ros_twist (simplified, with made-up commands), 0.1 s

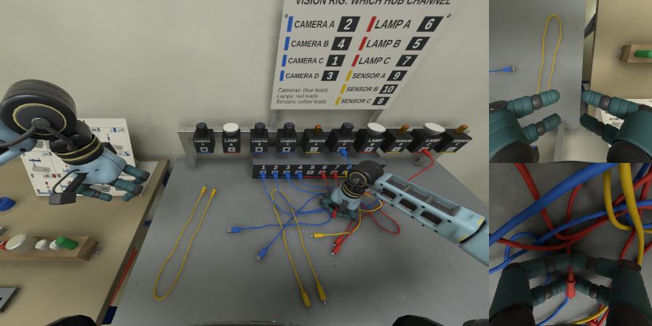R 426 -344 -8, -1 0 -100, -57 -82 0, 0, tips 19 -5 107, 19 6 107, -19 12 107, -19 -11 107. L 346 287 236, -1 0 -100, 0 100 0, 25, tips 19 21 109, 19 -21 109, -19 -21 109, -19 21 109. Base. Head 0 47. Camera 133 0 574, 68 0 -73, 0 -100 0

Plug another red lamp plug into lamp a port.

right_twist: {linear: {x: -0.001, y: -0.001, z: 0.076}, angular: {x: 0.00, y: 0.00, z: 0.00}}
right_gripper: {position: 0.000}
right_thumb: {thumb_x: 0.000, thumb_y: 0.000, thumb_z: 0.000}
right_index: {index_x: 0.000, index_y: 0.000, index_z: 0.000}
right_middle: {middle_x: 0.000, middle_y: 0.000, middle_z: 0.000}
right_ring: {ring_x: 0.000, ring_y: 0.000, ring_z: 0.000}
left_twist: {linear: {x: 0.000, y: 0.000, z: 0.000}, angular: {x: 0.00, y: 0.00, z: 0.00}}
left_gripper: {position: 0.026}
left_thumb: {thumb_x: 0.000, thumb_y: 0.000, thumb_z: 0.000}
left_index: {index_x: 0.000, index_y: 0.000, index_z: 0.000}
left_middle: {middle_x: 0.000, middle_y: 0.000, middle_z: 0.000}
left_ring: {ring_x: 0.000, ring_y: 0.000, ring_z: 0.000}
cmd_vel: {linear: {x: 0.000, y: 0.000}, angular: {z: 0.00}}
head: {pan: 0.00, tilt: 0.00}
